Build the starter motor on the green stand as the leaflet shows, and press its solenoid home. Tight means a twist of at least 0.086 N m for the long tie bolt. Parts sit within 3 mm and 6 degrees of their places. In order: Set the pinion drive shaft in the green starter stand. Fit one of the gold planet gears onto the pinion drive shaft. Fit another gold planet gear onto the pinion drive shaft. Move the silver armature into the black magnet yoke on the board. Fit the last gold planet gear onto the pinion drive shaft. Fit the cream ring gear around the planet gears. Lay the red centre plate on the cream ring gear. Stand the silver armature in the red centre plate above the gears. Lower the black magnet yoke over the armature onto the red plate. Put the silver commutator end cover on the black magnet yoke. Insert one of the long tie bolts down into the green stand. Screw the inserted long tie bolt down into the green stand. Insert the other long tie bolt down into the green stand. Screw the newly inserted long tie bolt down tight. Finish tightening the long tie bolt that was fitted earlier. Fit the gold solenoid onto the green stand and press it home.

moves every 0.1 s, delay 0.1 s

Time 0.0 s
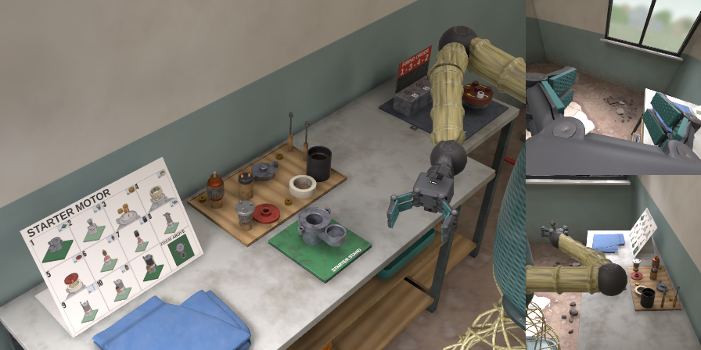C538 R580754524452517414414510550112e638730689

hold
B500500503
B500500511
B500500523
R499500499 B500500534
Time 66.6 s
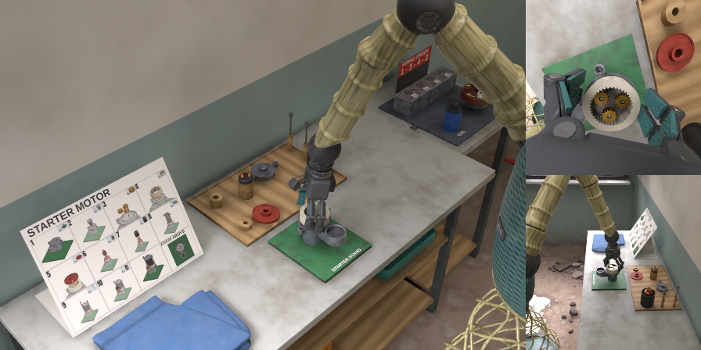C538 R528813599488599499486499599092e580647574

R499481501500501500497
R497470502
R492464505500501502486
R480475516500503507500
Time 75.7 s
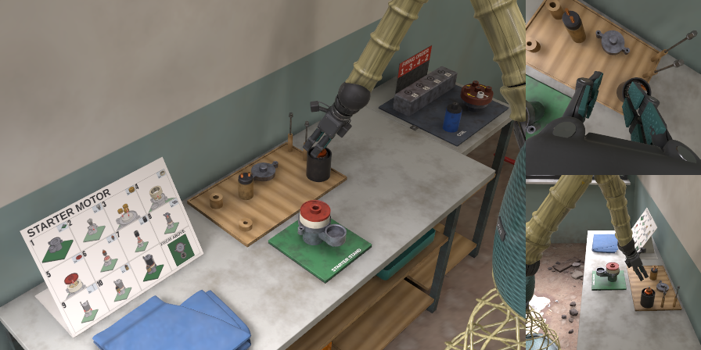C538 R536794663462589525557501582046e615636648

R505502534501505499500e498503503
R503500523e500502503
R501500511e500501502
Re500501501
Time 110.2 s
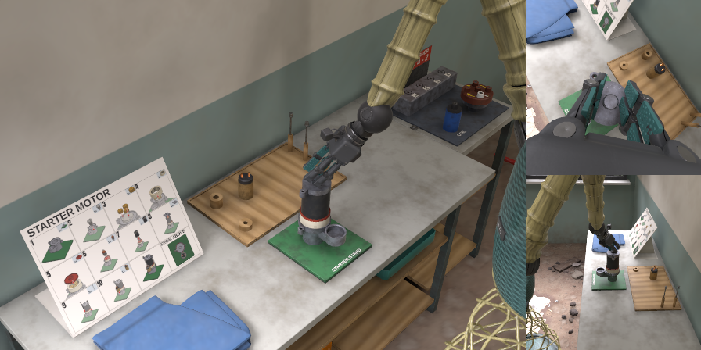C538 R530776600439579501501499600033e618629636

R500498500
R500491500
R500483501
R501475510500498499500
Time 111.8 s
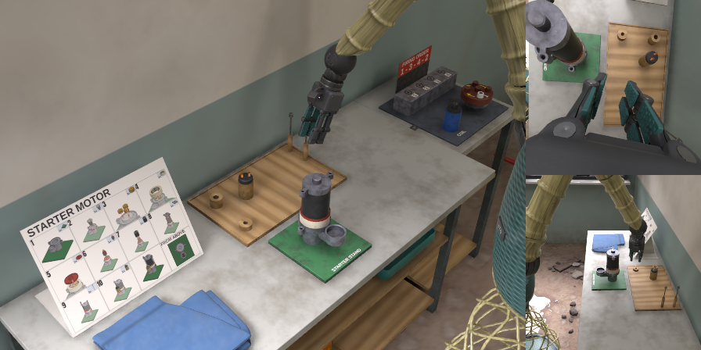C538 R531775646474595482442500581030e619627633

R501509536505484493500
R501508536506484494500
R501509535507484494500
R501509535507485494500e483512506
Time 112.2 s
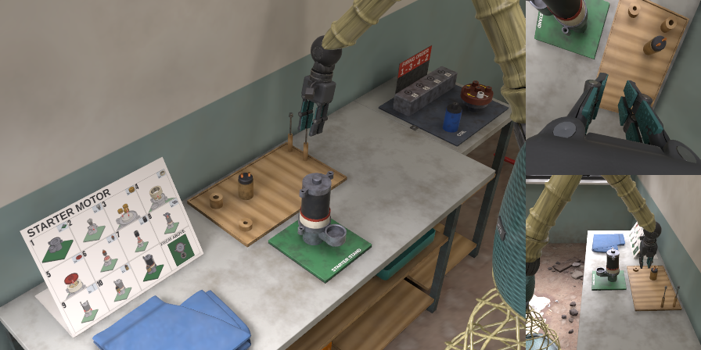C538 R531779662488598485424500565030e610633636

R501508536507485495500e485512508
R501508537508484495500e485512506
R500509537508484496500
R500510539507486497500
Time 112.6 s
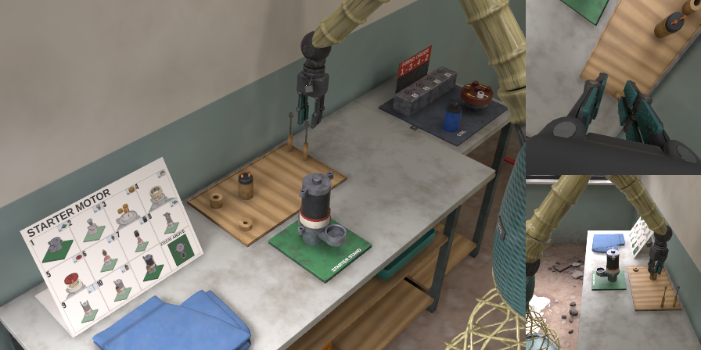C538 R531783678498600494410500544030e604638640

R501510542506489498500
R501509535504494499500
R501506524
R501502511
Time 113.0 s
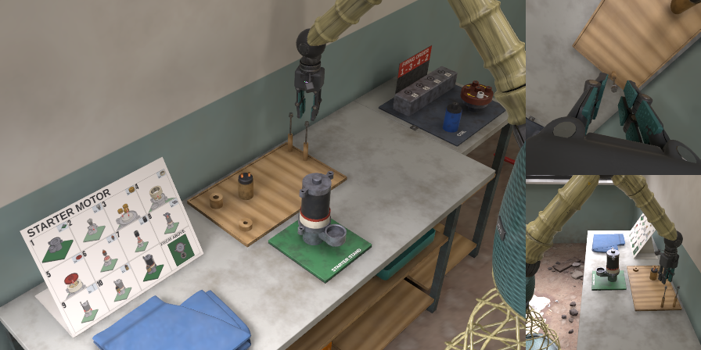C538 R531787694500600499406500535030e601644646

hold
R500499499
hold
hold
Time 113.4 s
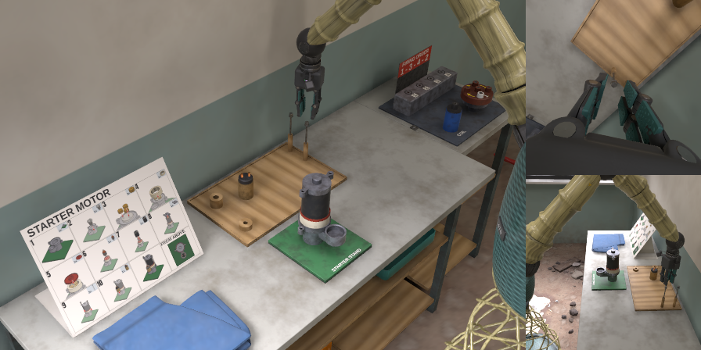C538 R531787695500600500406500535030e601644647

R500505499500498500500
R500511499500496500500
R499516500500495500500
R499518501500495500500
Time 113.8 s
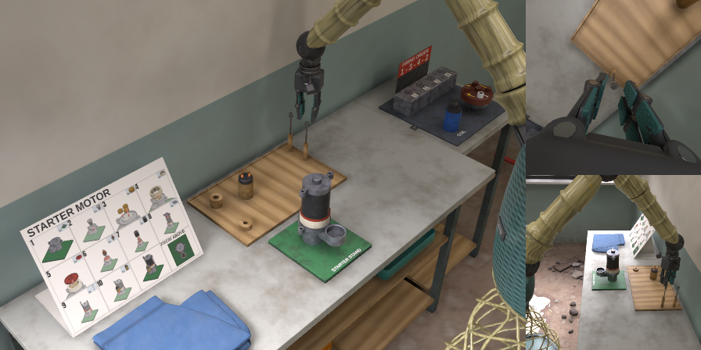C538 R531792695500600500405500530030e600646649

R500516500
R501511499500499500500
R501505499
hold
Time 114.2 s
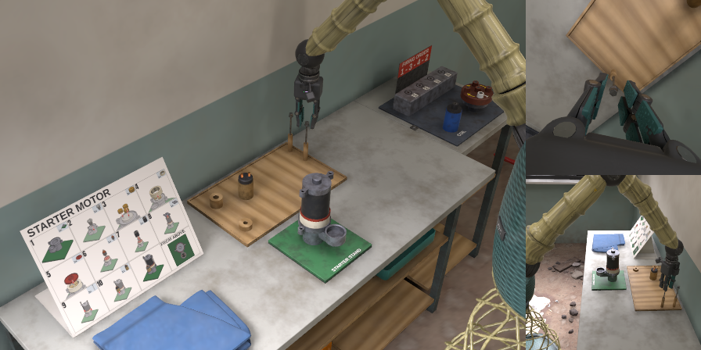C538 R531797695500600500404500527030e598649651

R500500500
R500500499501500500470
hold
R500499499500500500500
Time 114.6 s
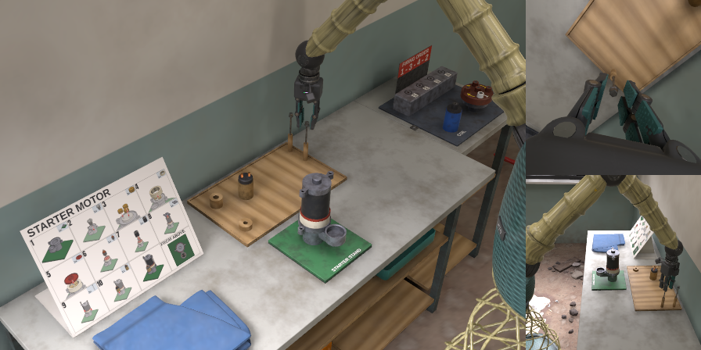C538 R531797695500600500404500527014e597649650

hold
hold
hold
hold
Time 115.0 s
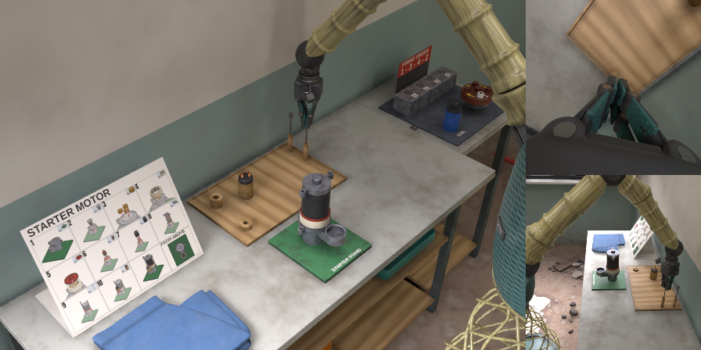C538 R531798695500600500404500527003e597649650

hold
hold
R500490500e507495501
R500479499500499500500
R501466499500497500500
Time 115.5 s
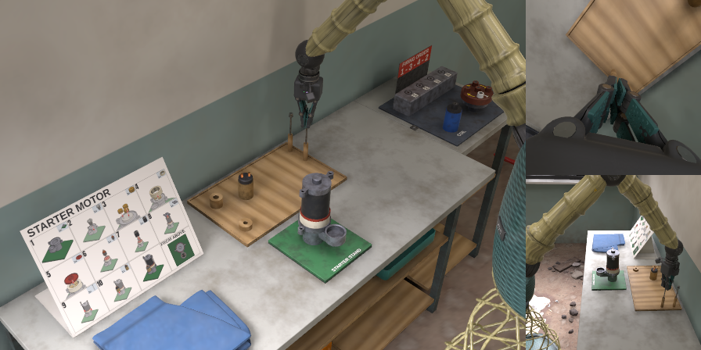C538 R531795695500600500404500527003e600647650

R501456499500494500500
R500453499500489500500
R500455499500485500500
R500460497500483500500e526485501
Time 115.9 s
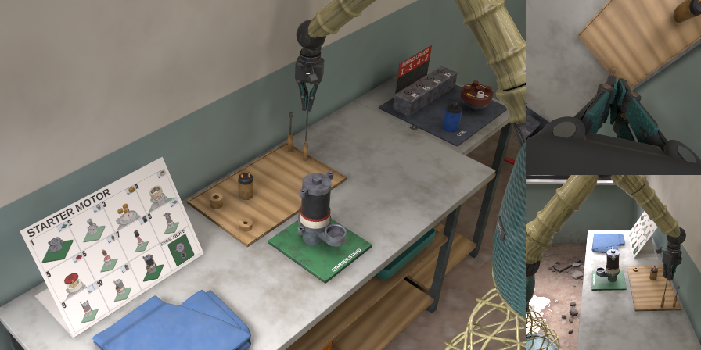C538 R531776695500600500401500514003e610638647

R501463494500482499500e526487502
R502466489500482499500
R502467483500483500500
R502470478500483500500
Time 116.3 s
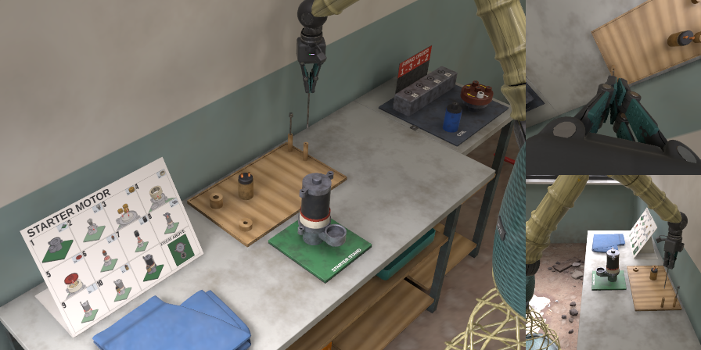C538 R531760691500600500401500487003e621632647

R502474474500482500500
R503480470500482500500
R503484467499482500500e518492496
R504487466499482499500e517493498
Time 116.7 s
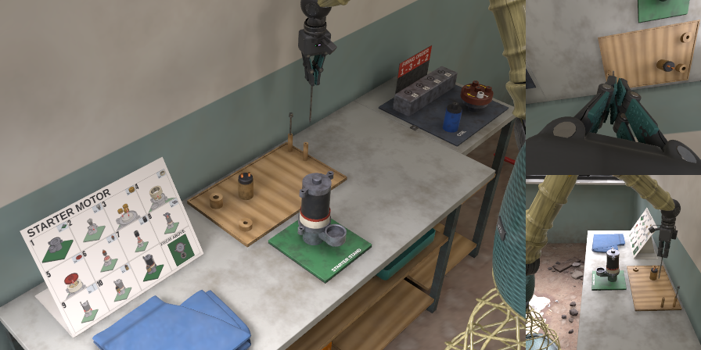C538 R533750679499600501408500461003e630627644

R504489465500483499500e515494497
R504491464500483500500e514494497
R504491464499482500500
R504491464499482500500
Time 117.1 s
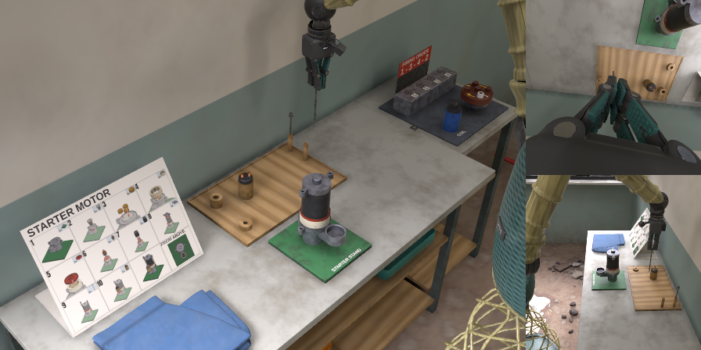C538 R535745664500600501422500438003e636624642

R504492464499483500500
R503491465500483500500
R504491465500482500500
R504491465499483500500
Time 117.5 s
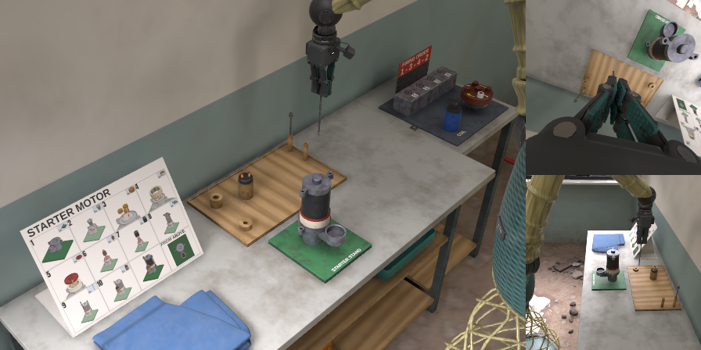C538 R537741649500600501442500419003e641622640

R504492467499484500500e501489473
R503492468500484500500e493481441
R503491465500483500500e490480424
R503491462500483500500e490484420
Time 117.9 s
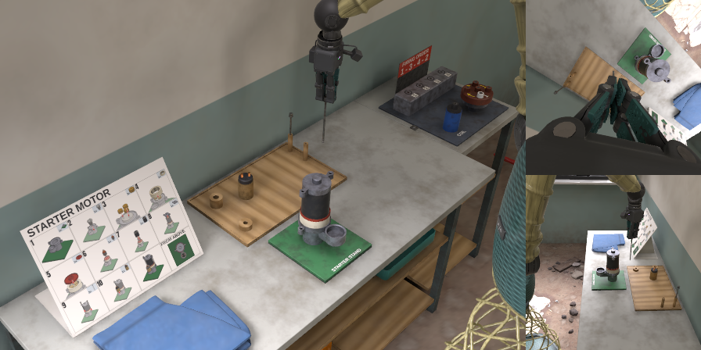C538 R538738634500600500464500407003e640615618

R505493462500483500500e491490419
R505499462500485500500e493496427
R504505458500487500500e495500440
R503512467500492500500e494502462
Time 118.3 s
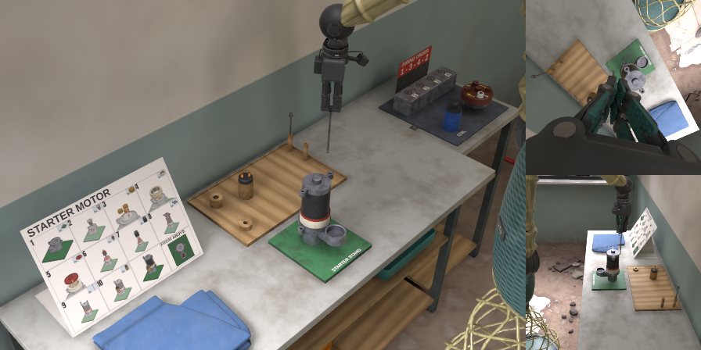C538 R541737617500600500488500401003e638613586

R502516483499497500500e492503486
R501514495499499500500e494502500
Re497501503
hold
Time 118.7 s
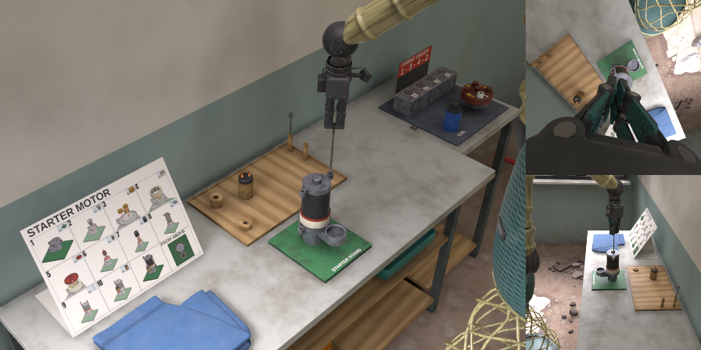C538 R541743610500600500493500400003e635614582

R501498499500500500500
hold
R500504501
R501510501
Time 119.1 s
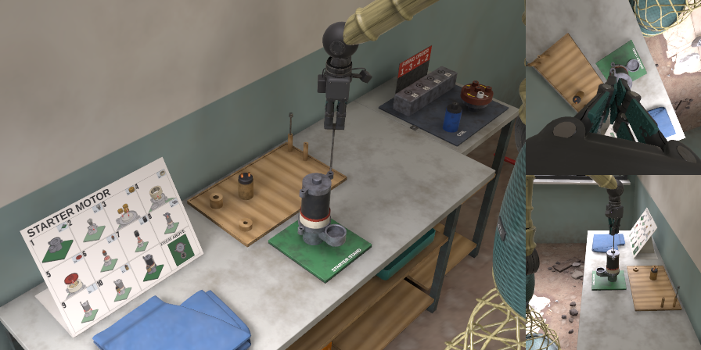C538 R542742610500600500493500400003e635614583

R501517500
R501523500
R500533500
R500541500
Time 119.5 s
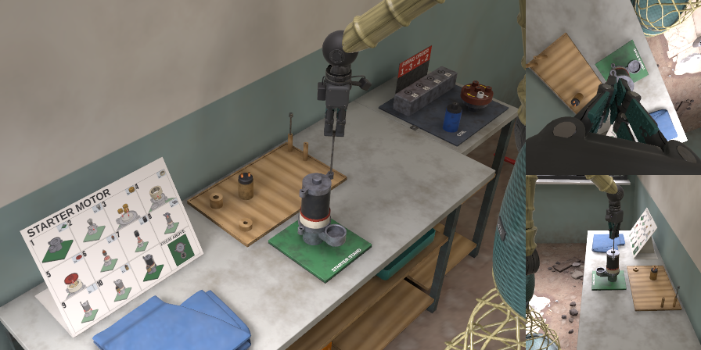C538 R542751610500600500493500400003e628616585

R500545500
R500545499
R500537499
R501527499
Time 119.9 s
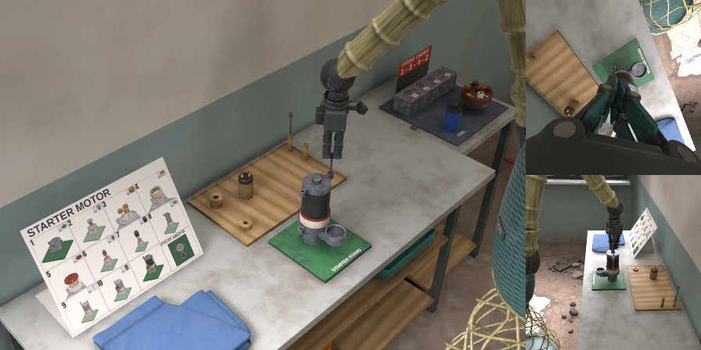C538 R542771610500600500493500400003e615621589

R501514500
hold
R500499500
hold
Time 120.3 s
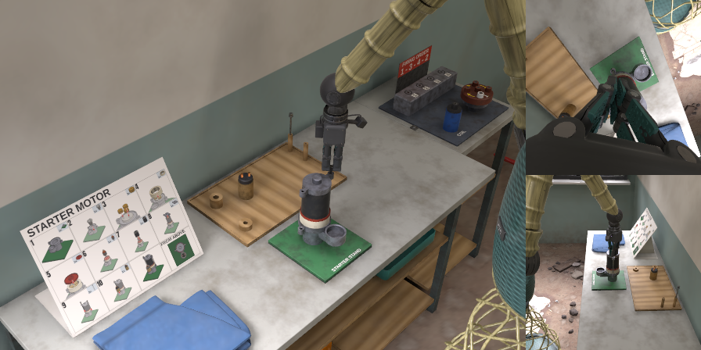C538 R542776610500600500493500400003e612622590

hold
R500501499
hold
R500502500
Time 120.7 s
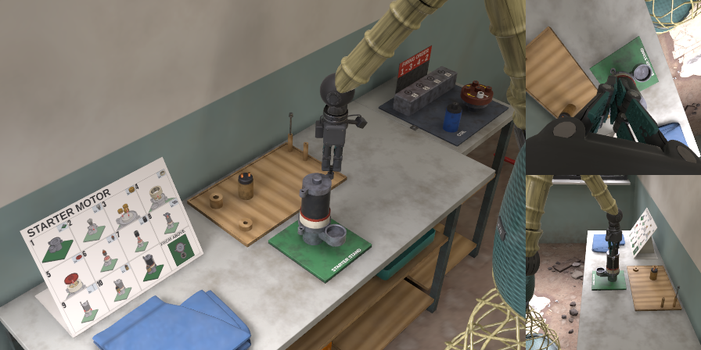C538 R542777610500600500493500400003e612622590

R500504500
R500505500
R500505500
R501505499
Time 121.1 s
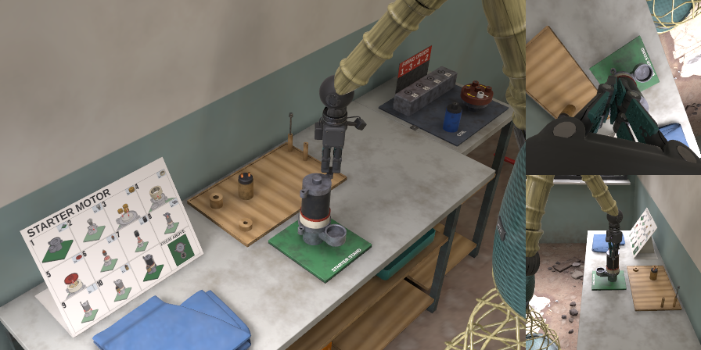C538 R542779610500600500493500400003e610623590

R501499499
hold
hold
hold
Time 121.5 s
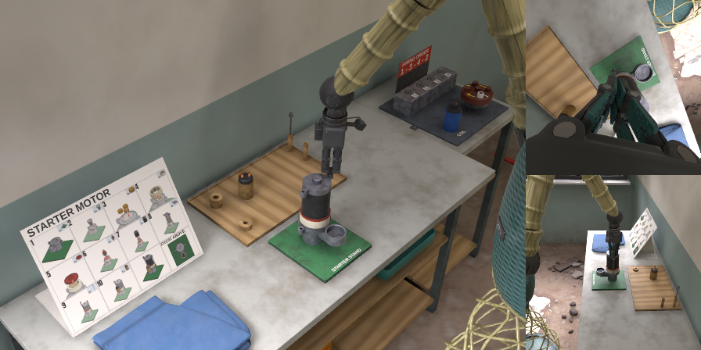C538 R542779610500600500493500400003e610623590

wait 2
R501499500500500500510
R501499500500496500508
R501500500500478500500
R500500500500459500500
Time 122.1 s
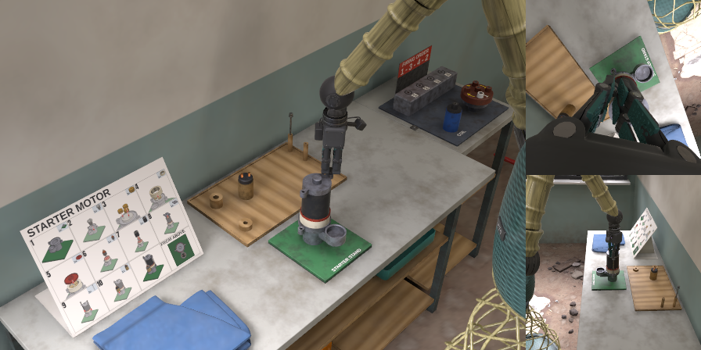C538 R542778610500600500500500400014e611623594

R500500501500451500500
R500500500500449500500
R500500499500448500500
R500500499500449500500
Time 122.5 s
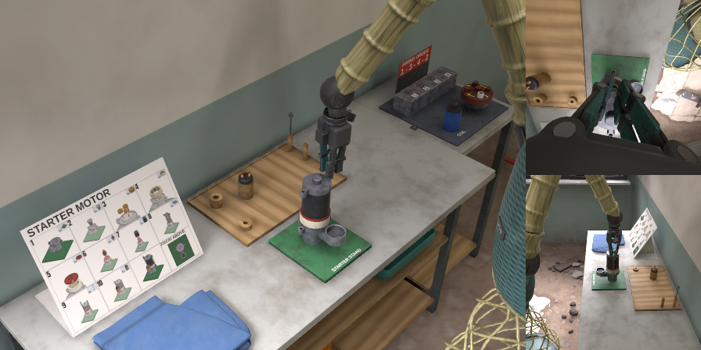C538 R542778610500600500568500427014e614624613

R500500500500449500500
R500500500500449500500
R500500500500449500500e506512541
R500500499500449500500
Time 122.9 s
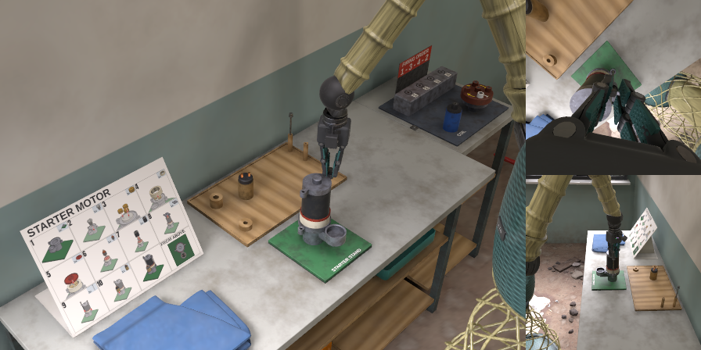C538 R542778610500600500600500497014e616628632

R500500499500449500500
R500500500500449500500
R501500500500449500500
R501500499500450500500
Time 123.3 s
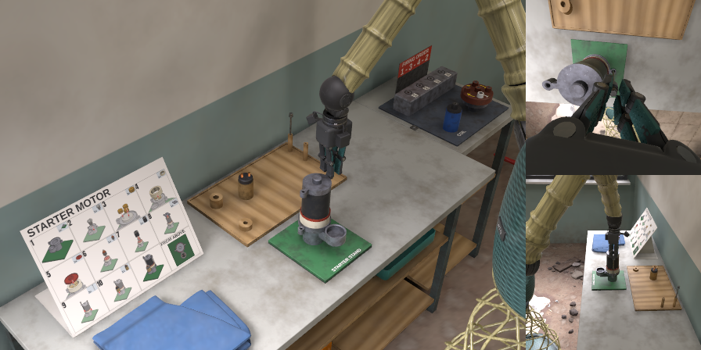C538 R542778610500600500573500569014e618637652

R500500499500449500500
R500500500499453500500
R500501500499471500500
R500500499500490500500
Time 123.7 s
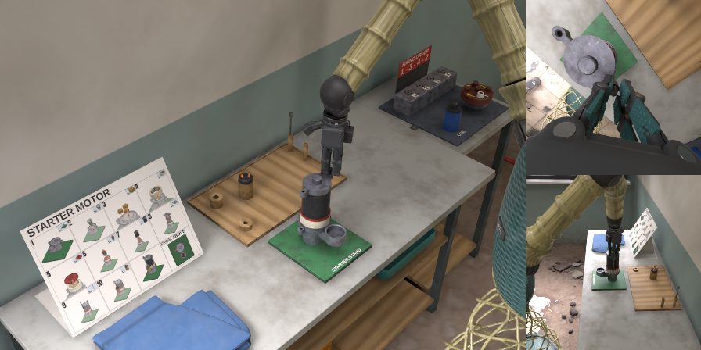C538 R542778610499600499510501599014e619647667

hold
R500499498500501500486
hold
R500500501500500500500
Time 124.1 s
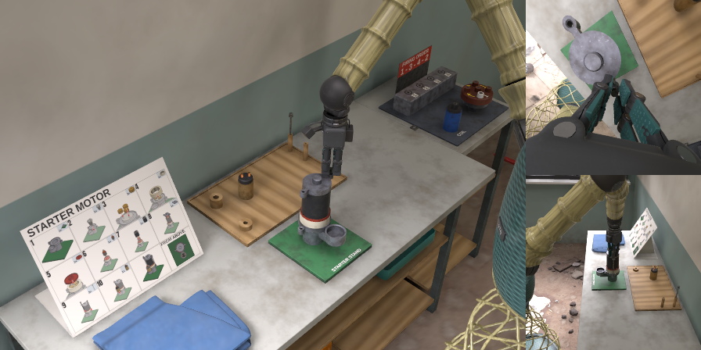C538 R542778610499600499507501600014e619647667

hold
hold
R501500499
hold
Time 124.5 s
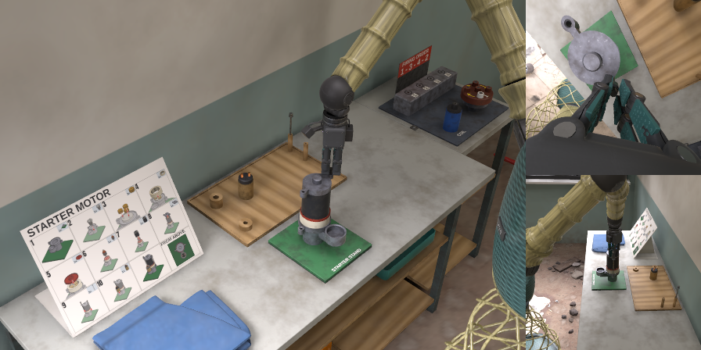C538 R541778610499600500507500600005e619647667

hold
R501500499500504500500
R501500499500522500500
R501500499500542500500
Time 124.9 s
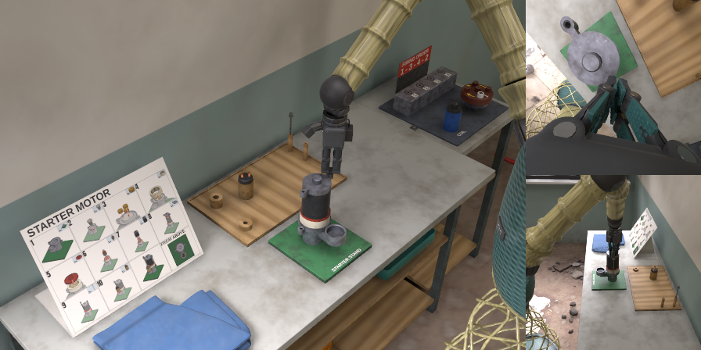C538 R541778610499600499513501599003e619645664

R501500499500551499500
R501500499500552499500
R501500499501553500500
R501500500501553500500
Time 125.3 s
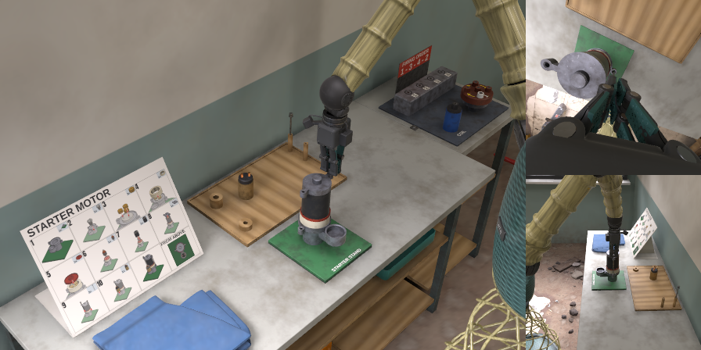C538 R541778610499600499577501563003e618634646

R501500500500553499500
R501500500500553499500
R501499500501552499500
R501499500501552499500
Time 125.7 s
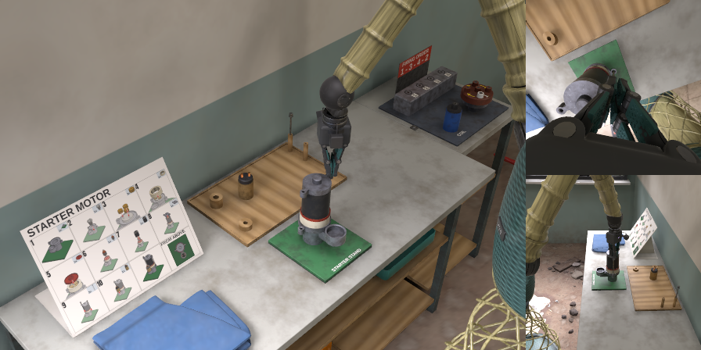C538 R541779610499600499599501488003e615626626

R501499500501553500500
R501499500501552500500
R501499500500552499500
R501499500500552499500
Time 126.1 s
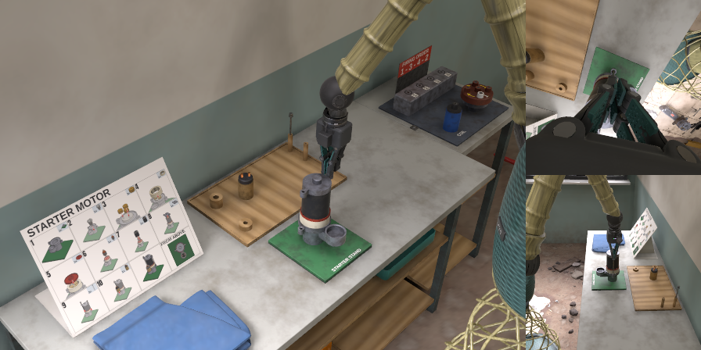C538 R542779610499600500561500421003e613623607

R501499500501552499500
R501499500501552499500
R501499500500552499500
R501499500500552499500
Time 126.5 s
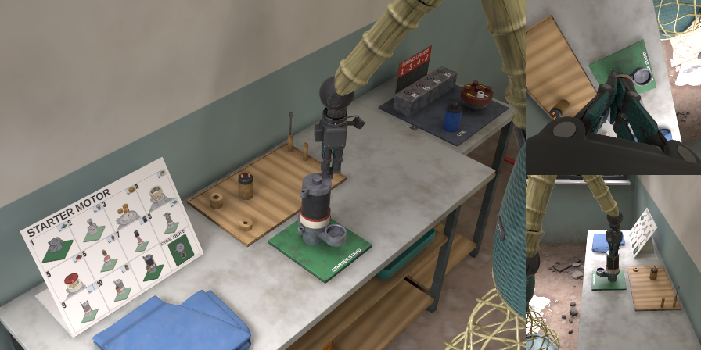C538 R542779610500600499486499401003e610624589

R500498500501552499500
R500498500501549499500
R500498500500530500500
R500498500500510500500
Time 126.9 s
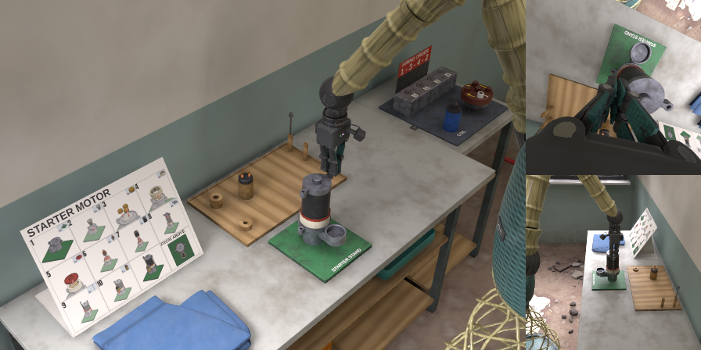C538 R542779610500600499423500436003e606627573

hold
hold
R500498500500499500510
R500498500500500500508
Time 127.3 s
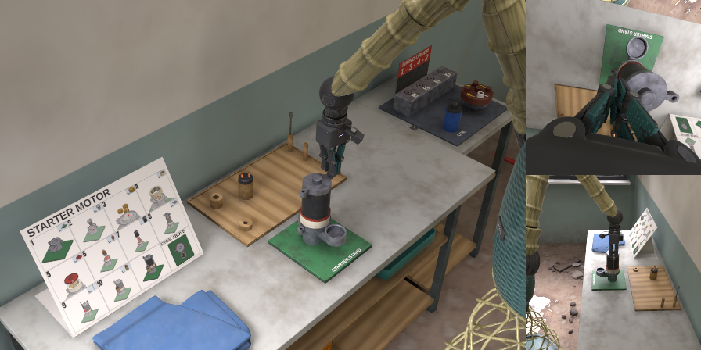C538 R542779610500600499421500438003e606627572

hold
hold
R500501499500488500500e500499505
R501501500500468500500
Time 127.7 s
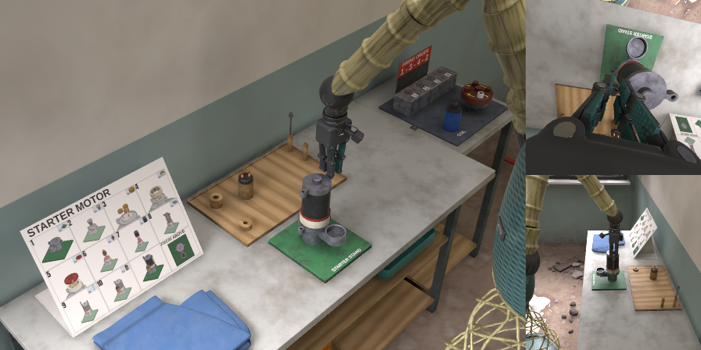C538 R542779610500600499423500437014e607626573

R501500500500455500500
R501500501500450500500
R500499500501450500500
R500499499501451500500
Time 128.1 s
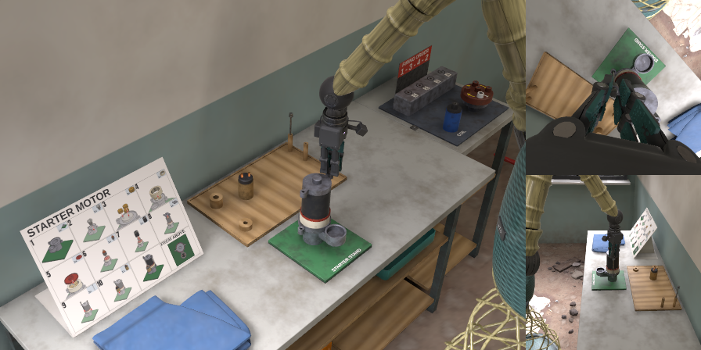C538 R542779610500600500480500402014e610623590

R500500499500451500500
R500501500500451500500
R500500501500450500500
R500500499500450500500
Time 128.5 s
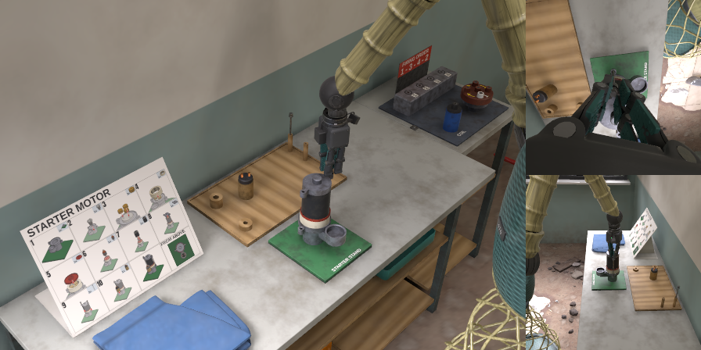C538 R542779610500600500553500415014e613623608

R501500499500451500500
R501500500500451500500
R500500500500451500500
R500500499500451500500
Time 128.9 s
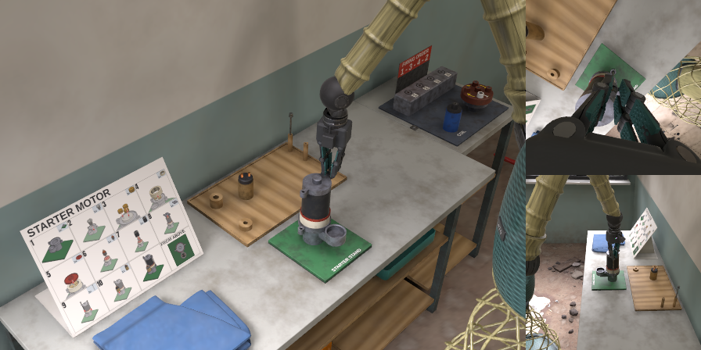C538 R542779610499600500597501475014e615627627

R500500499500451500500
R501500499500451500500e505517543
R501500500500450500500
R500500500500450500500
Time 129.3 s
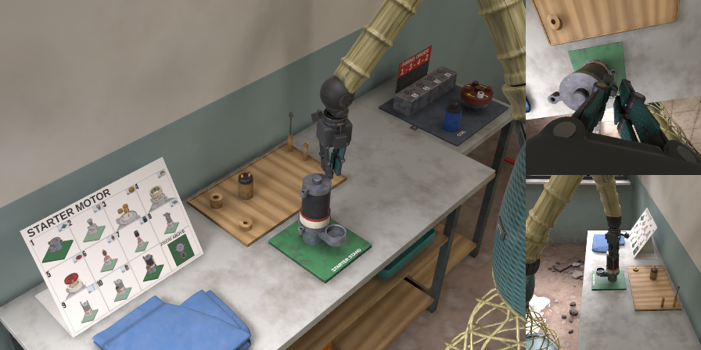C538 R542778610499600500587501549014e618634647

R500500499500451500500
R500500499500451500500
R500500499500451499500
R500501499500451499500
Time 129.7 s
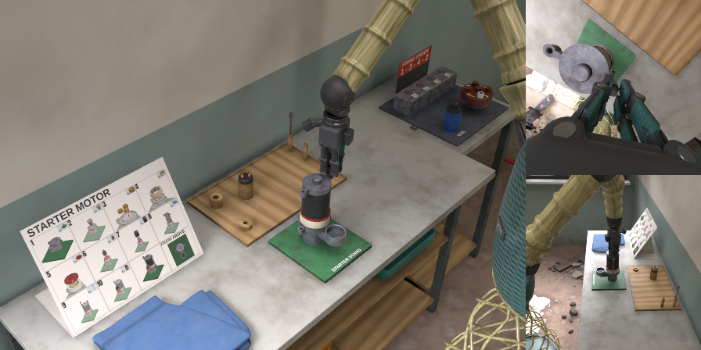C538 R542778610499600500530500596014e619645664

R500500500499462500500
R500500500499482500500
hold
hold
